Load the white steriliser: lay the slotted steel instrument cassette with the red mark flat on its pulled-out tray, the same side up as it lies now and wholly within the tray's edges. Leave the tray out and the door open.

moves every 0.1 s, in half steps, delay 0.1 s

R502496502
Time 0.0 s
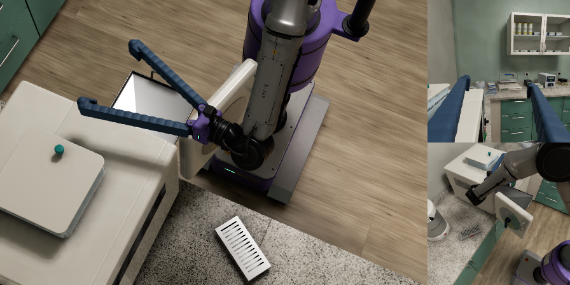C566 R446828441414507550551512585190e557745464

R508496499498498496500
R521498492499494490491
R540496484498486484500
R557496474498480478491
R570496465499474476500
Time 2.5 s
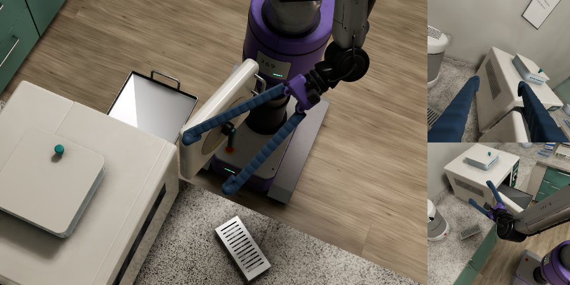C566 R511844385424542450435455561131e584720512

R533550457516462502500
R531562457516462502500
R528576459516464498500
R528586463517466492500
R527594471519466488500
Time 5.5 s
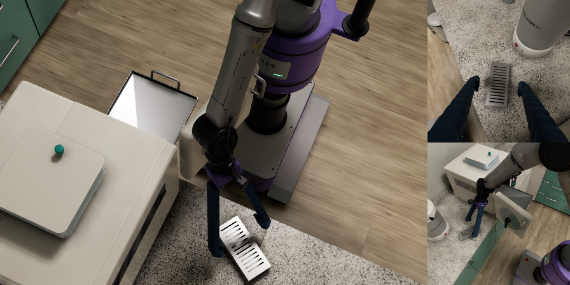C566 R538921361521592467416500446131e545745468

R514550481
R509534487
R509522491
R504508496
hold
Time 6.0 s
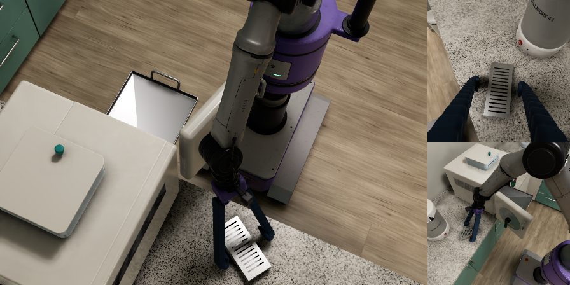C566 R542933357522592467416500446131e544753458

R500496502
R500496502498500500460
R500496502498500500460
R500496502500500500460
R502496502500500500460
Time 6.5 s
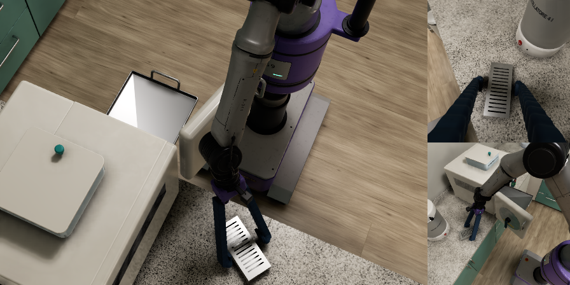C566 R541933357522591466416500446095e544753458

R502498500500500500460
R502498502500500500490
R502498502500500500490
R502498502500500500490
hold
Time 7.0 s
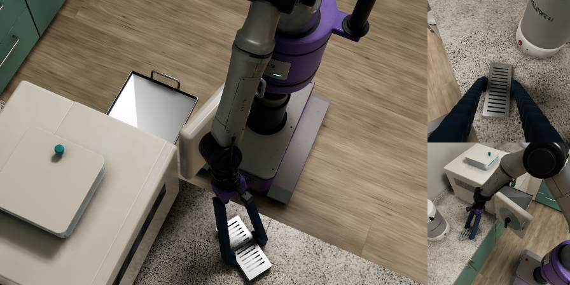C566 R542933356522591466416500446080e544753458

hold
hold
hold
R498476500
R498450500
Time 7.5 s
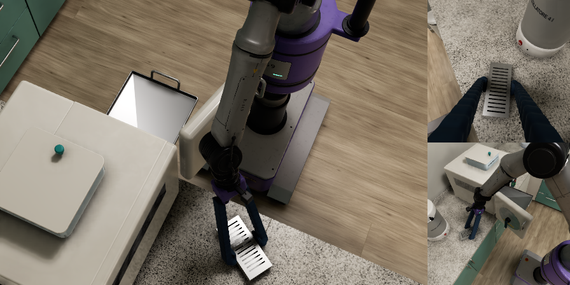C566 R542933357522591466416500446080e544753458

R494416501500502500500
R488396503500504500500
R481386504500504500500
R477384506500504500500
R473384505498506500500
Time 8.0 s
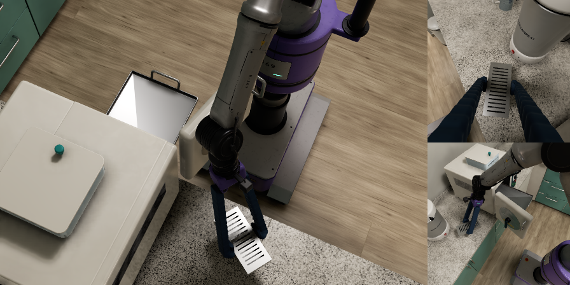C566 R538909357521591465415500448080e548744469

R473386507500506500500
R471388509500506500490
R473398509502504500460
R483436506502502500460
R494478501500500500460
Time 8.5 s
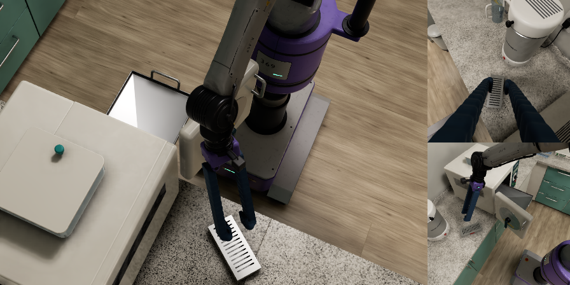C566 R531881359519591464412499452026e551734483

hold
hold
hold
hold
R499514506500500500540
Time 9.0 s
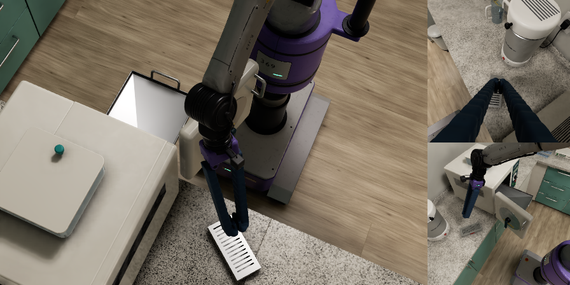C566 R531880358519591464412500452000e551734484

R501532512500500500540
R502552516502500500540
R500566518502500502540
R502578520502500502540
R502584520502500500540
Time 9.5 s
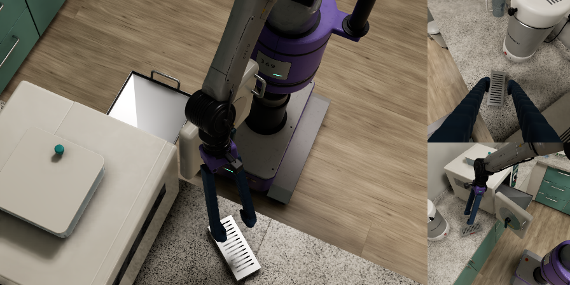C566 R531894362519592465412500452074e549736481

R502580516504500500540
R503570510504500502532
R506552505
R506534503
R502514500
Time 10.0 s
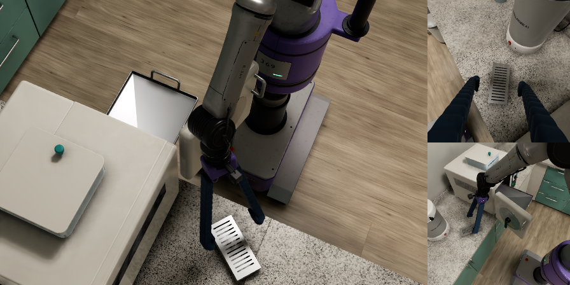C566 R531913364518593467412500452132e546742473

R502502500
hold
hold
hold
hold
R502494502
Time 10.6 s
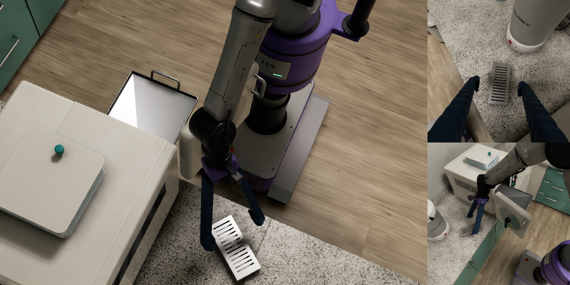C566 R532914364518593467412500452132e546742472

R502492502
hold
R500496502
hold
hold
R503514494
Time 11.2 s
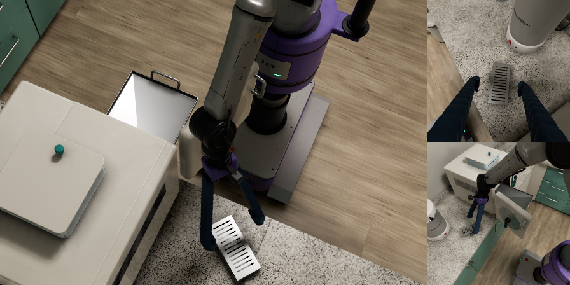C566 R532914364518593467412500452132e546742472

R505534488
R510556479500498500500
R513564475
R510558479
R510546485
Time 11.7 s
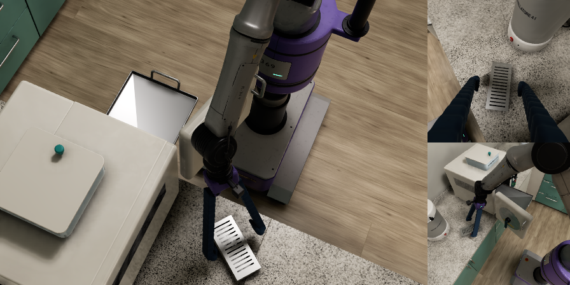C566 R534927359518593468413501451132e544749464

R507532491
R507522493
R504510496
hold
hold
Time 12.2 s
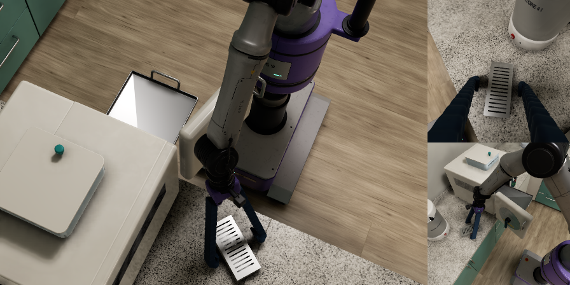C566 R535934357518593468413500451132e543754457

R500496502500500500460
R500498502500500500460
R500496502500500500460
R502496502500500500460
R502496502500500500460
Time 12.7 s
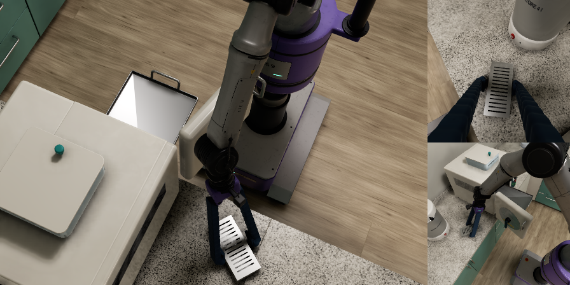C566 R535934357518593468413500451082e543754457

R502498502500500500490
R500498500500500500490
R500498500500500500490
hold
hold
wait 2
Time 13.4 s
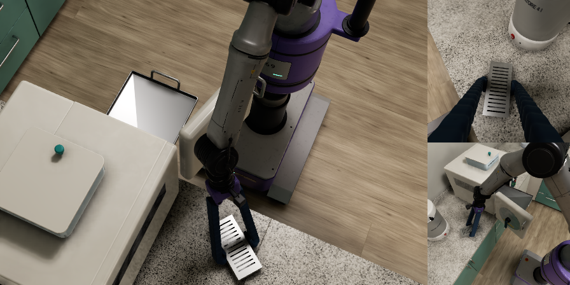C566 R535934357518593468413500451080e543754457

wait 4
R500484500
R500470500498500500500
R498450502
R498438502
R496436504
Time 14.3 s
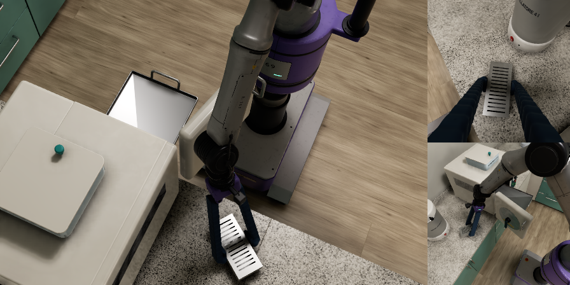C566 R535929357518593467413500451080e544751460

R494442501
R496454504
R496466502500502500500
R500482502
R500492502
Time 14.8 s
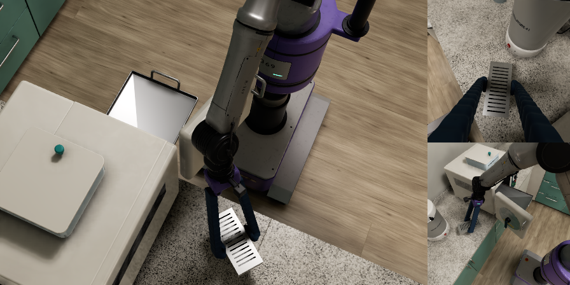C566 R534916357518593467412500452080e546746466

hold
hold
hold
hold
R498474504
R496450504
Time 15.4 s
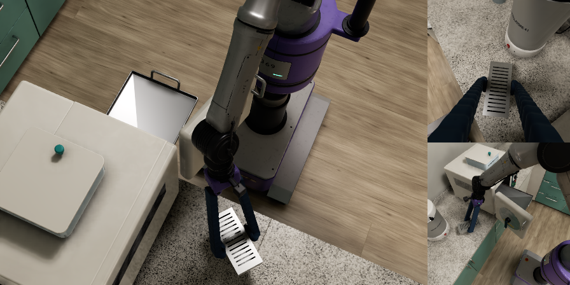C566 R534916357518593467412500452080e546746467

R489424507
R485410506
R483396508500502498500
R481390510
R479386512500502500500
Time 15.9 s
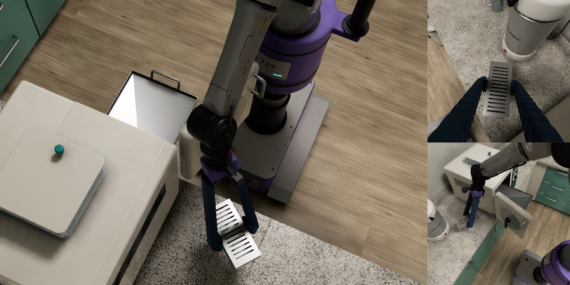C566 R530897358518593467412500453080e548739476

R476388514502504500500
R476388516502504500500
R476390520500504500500
R475390524500504500500
R473390529500504502500
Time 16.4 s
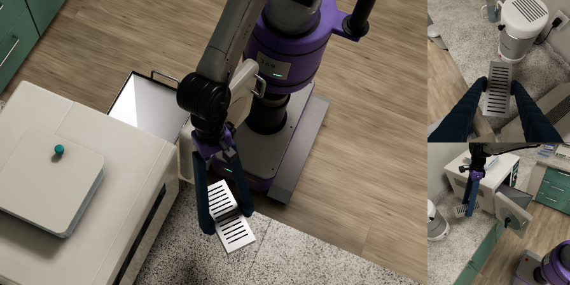C566 R524868362517593467410501456080e551732488

R470396537500506502500
R469402547500508500500
R466408559498510498500
R462418570500512500500
R461438582502516500500
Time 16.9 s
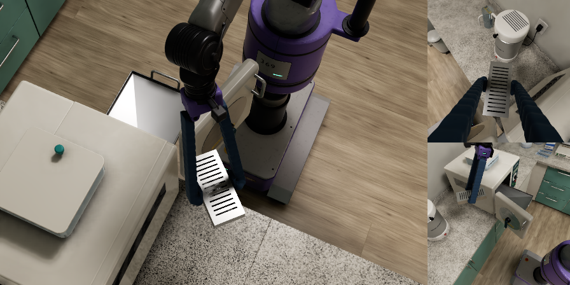C566 R515841373515592465408500462080e554726502

R460452592502518500500
R457468600502520498500
R457480604502522498500
R457488604504522500500
R457492604506524503500
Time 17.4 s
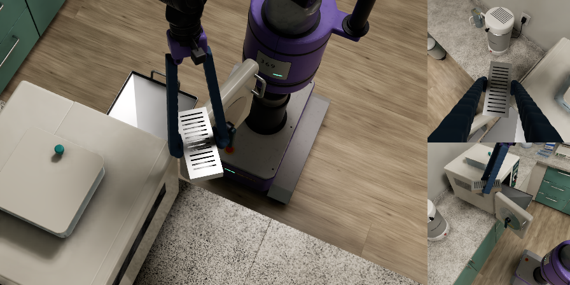C566 R504830397510592461402502478080e561720522

R455498604504524502500
R453506602504524500500
R451516601504526500500
R452526595506528503500
R453542588506528503500
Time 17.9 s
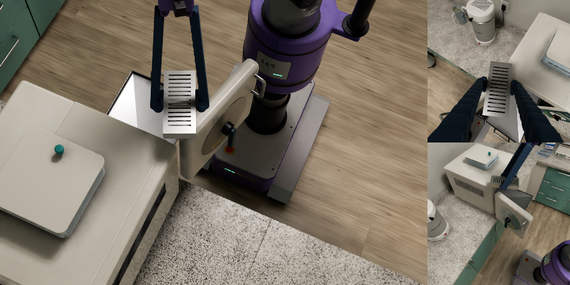C566 R492832424502591459400502500080e570717538

R451558579506526503500
R449576565506526503500
R451586549506526503500
R454594533506524501500
R456598519506522501500
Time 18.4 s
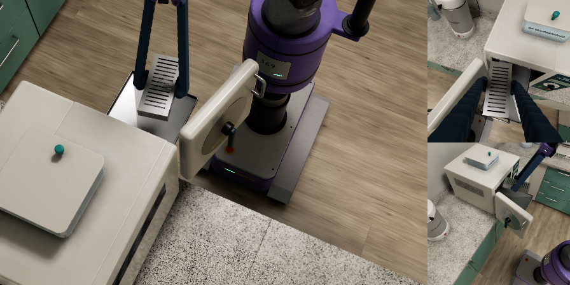C566 R479849443492592461403502524080e573716541

R461602508504518500500
R468602503504516502500
R476596501502514502500
R484586500502510502500
R492564501
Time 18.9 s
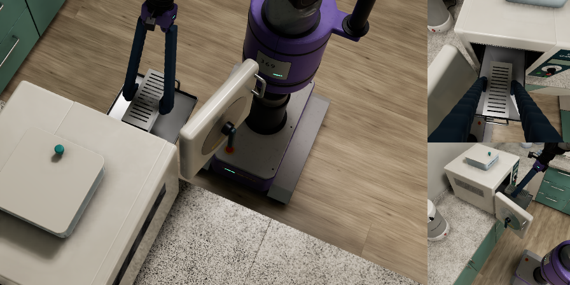C566 R469876446487593465408502540080e559718533

R498542502
R502518502
R502504502
hold
hold
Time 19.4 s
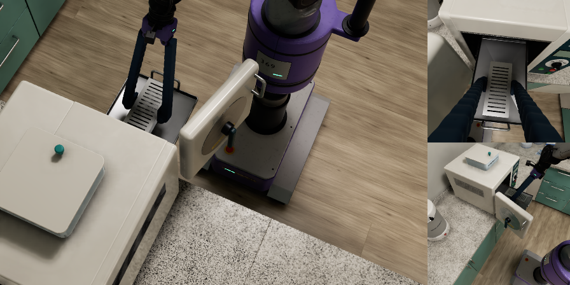C566 R468887446485593466409501541080e554720529

R498516496
R497532492
R495538493
R498530498
R500522502
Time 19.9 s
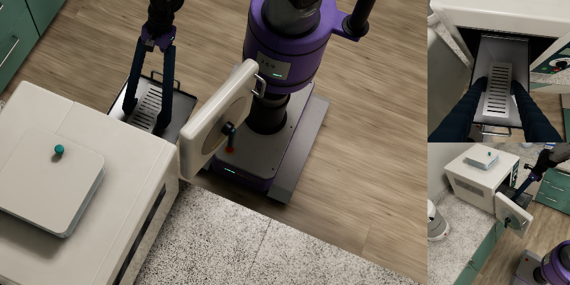C566 R468894445485593466409501541080e549721526

R502516502
R500508502500502500500
hold
hold
R502502500500500500500
R502502500500500500540
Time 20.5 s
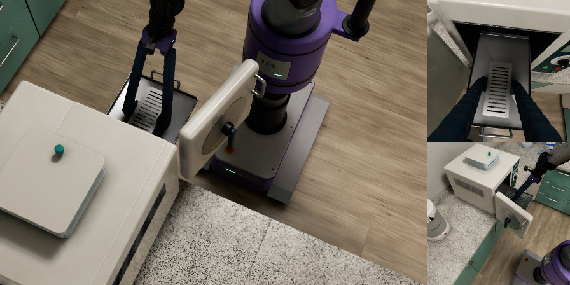C566 R467896445485593466409500542080e547722524

R502502500500500500540
R502500500500500500540
R500494502500500500526
R500490502
R502476504
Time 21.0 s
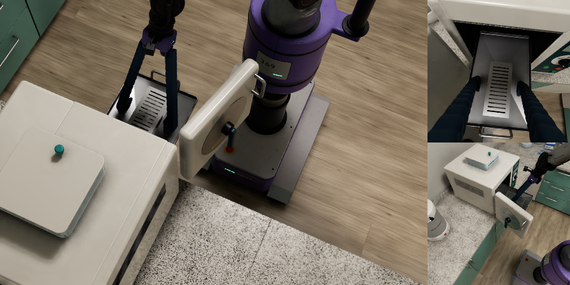C566 R468897445485593466409500542124e547722524

R503454506498500502500
R507426513492500503500
R510408521485500506500
R511402527483500508500
R513408528485500506500
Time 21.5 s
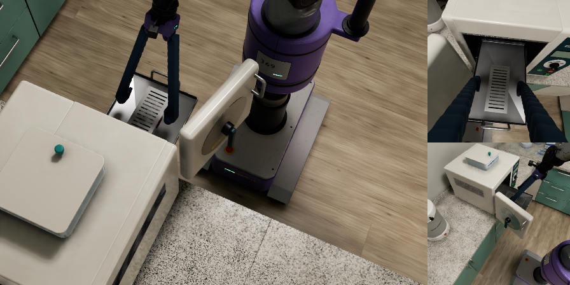C566 R468882447482590461409500542124e559718533

R512430523490500503500
R508456517496500502500
R503478508
hold
hold
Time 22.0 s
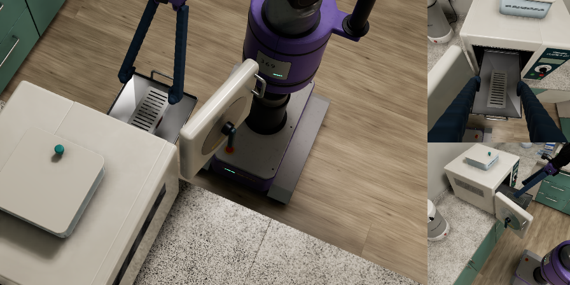C566 R471866452479586453409500542124e574716543

hold
hold
hold
hold
hold
